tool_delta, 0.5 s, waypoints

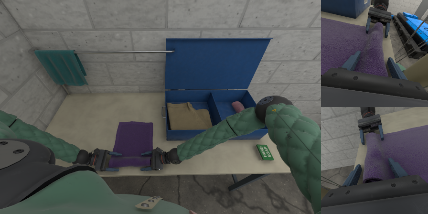R -104 843 287, -92 39 -2, -4 -3 100, 78. L -255 843 285, 92 39 2, 1 4 -100, 78. Base. Head 20 49. Camera 859, 0 76 65, 100 0 0

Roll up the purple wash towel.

R500500500500500500484 L500500500500500500488 B500500500
